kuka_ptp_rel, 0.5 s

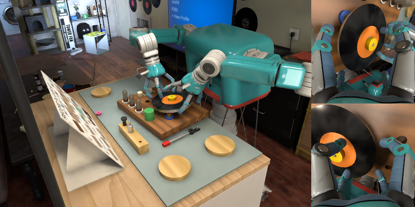R joints 104 21 -66 82 -75 82 19, 413 102 97, -12 30 -95, -44 -87 -22, 84, tips 0 -49 123, 49 0 123, 0 49 123, -49 0 123. L joints 74 97 -50 135 -60 52 29, 376 211 124, 21 -61 -77, 85 -27 45, 126, tips 0 73 123, 72 0 123, 0 -72 123, -72 0 123. Torso joints 272. Base. Camera 790 979 584, -32 -81 -49, -92 40 -6

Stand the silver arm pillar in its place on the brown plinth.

R: PTP_REL {A1 1.28, A2 -2.09, A3 0.18, A4 -2.91, A5 0.31, A6 0.39, A7 -0.39}
R: GRIP(84.4)
L: PTP_REL {A1 1.29, A2 -3.15, A3 -0.43, A4 -0.49, A5 -2.84, A6 0.67, A7 3.43}
